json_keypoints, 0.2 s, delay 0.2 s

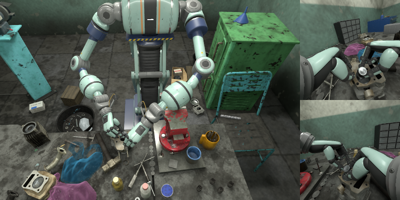R 595 -165 105, 36 63 -69, 93 -20 30, 0, tips 15 33 124, 17 52 126, 6 43 68, -10 38 60. L 628 -144 105, -3 -46 -89, -85 48 -22, 8, tips 15 -30 124, 15 -63 125, 7 -44 74, -10 -40 66. Camera 1064 -51 915, -65 3 -76, 5 100 0
{"right": {"points": [552.0, -240.3, 187.8, 585.5, -162.8, 102.0, 604.2, -166.8, 108.0], "thumb": [14.9, 33.5, 124.0], "index": [17.1, 52.1, 125.9], "middle": [6.1, 43.4, 68.1], "ring": [-10.0, 38.1, 59.6]}, "left": {"points": [632.1, -88.4, 211.1, 616.6, -136.8, 101.5, 640.3, -150.2, 107.6], "thumb": [15.0, -30.2, 124.1], "index": [15.4, -62.6, 125.4], "middle": [6.5, -43.5, 74.1], "ring": [-10.1, -40.4, 65.9]}}

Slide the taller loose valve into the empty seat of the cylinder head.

{"right": {"points": [552.5, -240.4, 187.6, 576.9, -160.9, 98.9, 613.6, -168.8, 110.6], "thumb": [14.7, 21.7, 124.2], "index": [15.2, 70.0, 125.2], "middle": [6.1, 43.4, 73.8], "ring": [-10.0, 39.1, 63.6]}, "left": {"points": [632.5, -87.3, 207.8, 615.4, -134.3, 97.6, 642.5, -149.7, 104.5], "thumb": [11.9, -26.2, 124.6], "index": [14.7, -63.6, 126.2], "middle": [6.5, -43.5, 73.3], "ring": [-10.1, -39.9, 65.6]}}
